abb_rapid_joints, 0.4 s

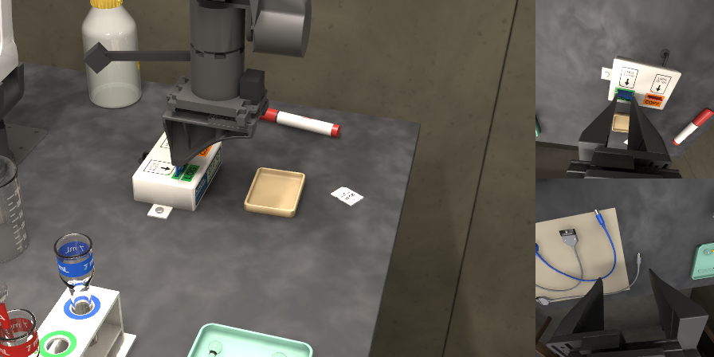R joints -1 26 71 84 87 -3, 399 -297 127, -1 5 -100, -4 100 5, 75. L joints -3 8 109 63 89 -3, 314 313 64, -1 -1 -100, 0 100 -1, 23. Camera 604 -421 579, -20 79 -57, 97 26 2
T_ROB_R: MoveAbsJ [-0.6,26.0,71.4,83.5,87.2,-2.9], vmax, fine, tool0;
T_ROB_R: g_MoveTo 75.0;
T_ROB_L: MoveAbsJ [-3.0,7.9,109.5,63.4,89.4,-2.7], vmax, fine, tool0;
T_ROB_L: g_MoveTo 23.0;

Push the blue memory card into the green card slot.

T_ROB_L: MoveAbsJ [-3.0,8.2,111.1,61.2,89.3,-2.7], vmax, fine, tool0;
T_ROB_L: g_MoveTo 20.5;
